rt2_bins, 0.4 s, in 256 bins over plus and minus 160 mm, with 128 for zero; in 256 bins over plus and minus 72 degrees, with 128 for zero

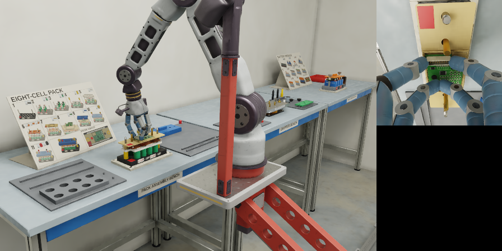R 691 74 974, -2 -18 -98, 100 0 -2, 26, tips 18 -21 146, 18 21 146, -18 5 146, -18 -5 146. Base. Camera -374 989 1430, 64 -72 -29, -74 -67 1

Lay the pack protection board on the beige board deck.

0 128 128 128 128 128 128 201 128 112 134 128 149 136 128 149 140 128 107 140 128 128 128
